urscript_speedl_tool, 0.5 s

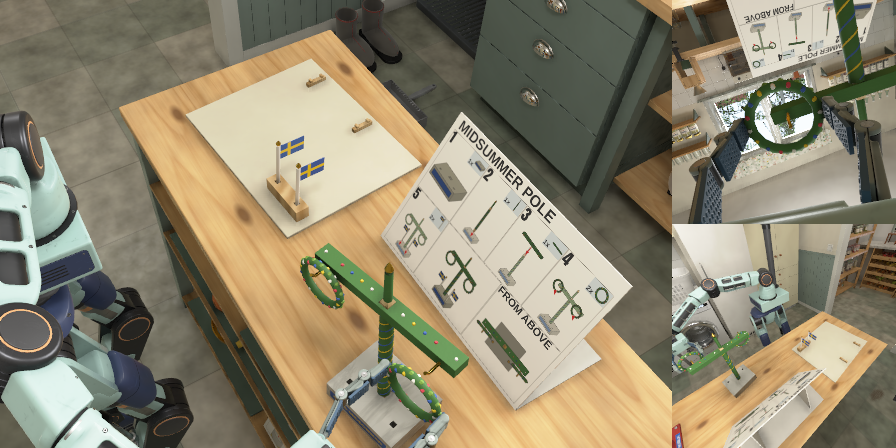R 99 889 410, 73 -1 69, -69 -1 73, 89. Base. Camera 1168, 1 79 62, 100 -1 0

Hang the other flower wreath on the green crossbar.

speedl(in_tool([0.008, 0.004, 0.048, 0.02, 0.00, 0.00]), a=5)
rq_move(101)
set_base([0.000, 0.000, 0.000])
